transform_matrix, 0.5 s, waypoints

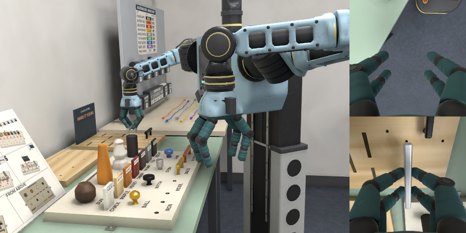R 235 -512 900, 0 0 -100, -81 58 0, 5, tips 19 -10 130, 19 11 131, -19 11 131, -19 -10 131. L 302 360 1013, 0 0 -100, -100 0 0, 60, tips 18 38 131, 19 -38 131, -19 -38 131, -19 38 131. Base. Camera 661 983 1238, -38 -91 -19, -92 39 -4
right matrix: -0.581 -0.814 0.000 0.235 -0.814 0.581 -0.001 -0.512 0.001 -0.001 -1.000 0.900; gripper: 0.005; thumb: 0.019 -0.010 0.130; index: 0.019 0.011 0.131; middle: -0.019 0.011 0.131; ring: -0.019 -0.010 0.131
left matrix: 0.004 -1.000 -0.003 0.302 -1.000 -0.004 -0.002 0.360 0.002 0.003 -1.000 1.013; gripper: 0.060; thumb: 0.018 0.038 0.131; index: 0.019 -0.038 0.131; middle: -0.019 -0.038 0.131; ring: -0.019 0.038 0.131
base: 0.000 0.000 0.000

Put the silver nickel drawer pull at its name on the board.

right matrix: -0.575 -0.818 -0.007 0.292 -0.818 0.575 0.002 -0.359 0.003 0.007 -1.000 0.971; gripper: 0.000; thumb: 0.019 0.012 0.117; index: 0.019 -0.024 0.106; middle: -0.019 -0.023 0.106; ring: -0.019 0.024 0.106
left matrix: 0.004 -1.000 -0.002 0.302 -1.000 -0.004 -0.003 0.360 0.003 0.002 -1.000 1.013; index: 0.019 -0.039 0.131
